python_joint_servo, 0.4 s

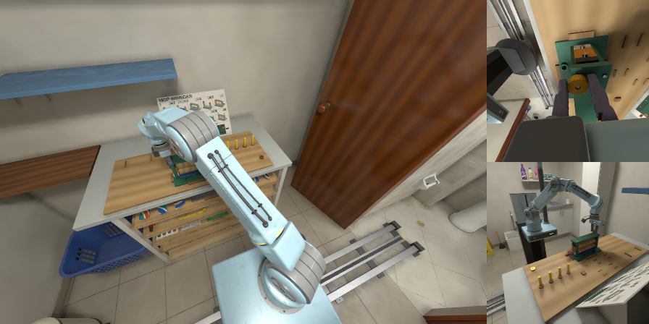R joints -29 48 -3 69 -19 76 -92, 621 289 1013, -1 -1 -100, 99 11 -1, 27. Torso joints 556. Base. Camera 16 156 1545, 65 -25 -72, -35 -94 0
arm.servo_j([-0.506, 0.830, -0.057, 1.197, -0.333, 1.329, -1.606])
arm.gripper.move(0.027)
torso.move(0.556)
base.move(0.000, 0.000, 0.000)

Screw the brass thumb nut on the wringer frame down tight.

arm.servo_j([-0.622, 0.868, -0.271, 1.144, -0.173, 1.375, -0.790])
arm.gripper.move(0.017)
